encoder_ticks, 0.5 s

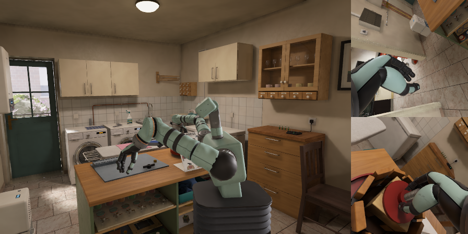R joints 93 114 -106 52 113 -107 128, 195 -827 1043, 0 0 -100, -76 -65 0, 27, tips 13 21 104, 18 60 105, 3 59 105. L joints 80 101 -42 107 119 -85 19, 497 377 1170, 20 30 -93, -85 53 -1, 15, tips 13 -26 105, 17 -54 105, 4 -53 105. Torso joints 217. Base. Camera 319 1166 1474, -3 -99 -12, -100 3 -1
3111,3349,841,2636,3333,828,3510,27,13,21,104,18,60,105,3,59,105,2964,3193,1565,3271,3405,1079,2269,15,13,-26,105,17,-54,105,4,-53,105,217,0,0,2048

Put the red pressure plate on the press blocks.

3110,3348,839,2634,3335,831,3508,36,13,14,105,18,65,105,3,65,105,2964,3193,1565,3271,3405,1078,2270,15,13,-25,104,17,-54,105,4,-53,105,216,0,0,2048
